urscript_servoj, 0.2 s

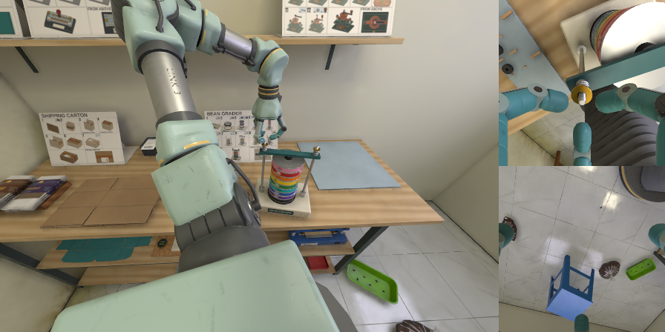R joints -46 85 76 115 -155 165 63, 281 -518 321, 1 0 -100, 42 91 0, 140, tips 0 -79 146, 67 39 146, -68 39 147. L joints 20 132 -38 111 -78 80 -47, 243 556 329, 0 0 -100, 96 -29 0, 30, tips 0 23 132, 20 -11 132, -20 -11 132. Torso joints 403. Base. Head 74 41. Camera 46 81 646, 21 73 -66, 96 -28 0
servoj([-0.8084, 1.4845, 1.3319, 2.0012, -2.7070, 2.8714, 1.0917]) # right
rq_move(4) # right
set_thumb([0.000, -0.079, 0.146]) # right
set_index([0.067, 0.039, 0.146]) # right
set_middle([-0.068, 0.039, 0.147]) # right
servoj([0.3513, 2.3113, -0.6625, 1.9422, -1.3529, 1.4013, -0.8259]) # left
rq_move(202) # left
set_thumb([0.000, 0.023, 0.132]) # left
set_index([0.020, -0.011, 0.132]) # left
set_middle([-0.020, -0.011, 0.132]) # left
set_torso([0.403])
set_base([0.000, 0.000, 0.0000])
set_head([1.2855, 0.7140])

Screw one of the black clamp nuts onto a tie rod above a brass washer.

rq_move(5) # right
set_thumb([0.000, -0.079, 0.147]) # right
servoj([0.3697, 2.3430, -0.6666, 1.9150, -1.3326, 1.4466, -0.8898]) # left
rq_move(199) # left
set_thumb([0.000, 0.024, 0.132]) # left
set_index([0.021, -0.012, 0.132]) # left
set_middle([-0.020, -0.012, 0.132]) # left
set_base([0.000, 0.000, -0.0002])
set_head([1.2826, 0.7140])
